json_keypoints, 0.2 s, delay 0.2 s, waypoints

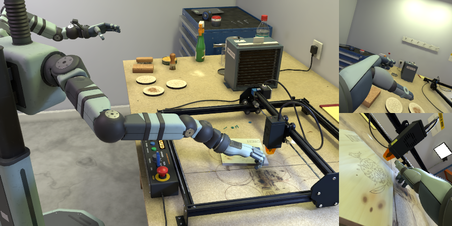R 279 -780 1, 17 -33 -93, 38 -85 37, 0, tips 54 80 67, 20 68 88, 4 71 93, -11 66 89. L 573 90 240, -8 -98 -20, -93 14 -33, 81, tips 13 10 103, 18 -89 104, 3 -89 105, -11 -90 102. Camera -631 -1115 696, 72 51 -47, 58 -81 0
{"right": {"points": [258.2, -740.5, 112.8, 274.9, -771.9, -2.3, 282.5, -788.8, 5.2], "thumb": [53.9, 80.3, 67.3], "index": [19.6, 67.7, 87.6], "middle": [3.8, 70.6, 93.4], "ring": [-11.2, 65.7, 89.1]}, "left": {"points": [583.0, 207.5, 263.3, 526.3, 97.3, 223.4, 620.4, 83.0, 256.2], "thumb": [12.6, 10.3, 103.3], "index": [17.8, -89.0, 104.3], "middle": [3.3, -89.5, 105.3], "ring": [-10.6, -90.1, 102.1]}}

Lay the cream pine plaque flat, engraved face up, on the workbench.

{"right": {"points": [283.2, -700.4, 137.8, 306.2, -728.6, 23.0, 317.0, -743.6, 30.6], "index": [19.6, 67.8, 87.5], "middle": [3.8, 70.9, 93.2], "ring": [-11.3, 66.2, 89.2]}, "left": {"points": [582.2, 208.7, 263.7, 525.6, 98.5, 223.9, 619.6, 84.3, 256.9]}}
